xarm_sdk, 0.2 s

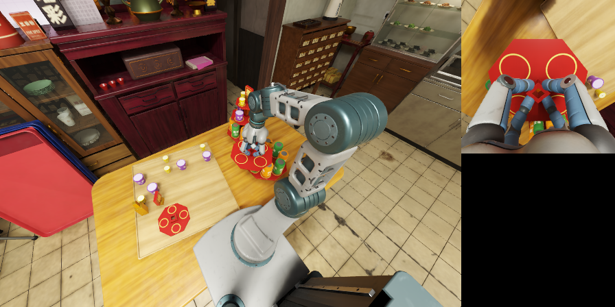R 360 -204 983, 0 0 -100, 100 5 0, 27, tips 0 -23 157, 23 0 157, 0 24 158, -23 0 157. Base. Camera 5 124 1544, 54 -32 -78, -51 -86 0
arm.set_servo_cartesian([359.5, -204.3, 982.8, 179.8, -0.2, 92.8])
arm.set_gripper_position(144)
arm.move_thumb(0.0, -22.6, 156.9)
arm.move_index(22.9, 0.0, 157.0)
arm.move_middle(0.0, 23.5, 157.5)
arm.move_ring(-23.4, 0.0, 156.7)
base.move(0.0, 0.0, 0.0)

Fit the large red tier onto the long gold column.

arm.set_servo_cartesian([366.2, -257.1, 998.1, 179.6, -0.1, 94.6])
arm.set_gripper_position(66)
arm.move_thumb(0.0, 1.5, 143.5)
arm.move_index(-10.9, 0.0, 135.2)
arm.move_middle(0.0, -13.7, 133.8)
arm.move_ring(9.8, 0.0, 135.3)
base.move(0.3, 0.0, 0.0)
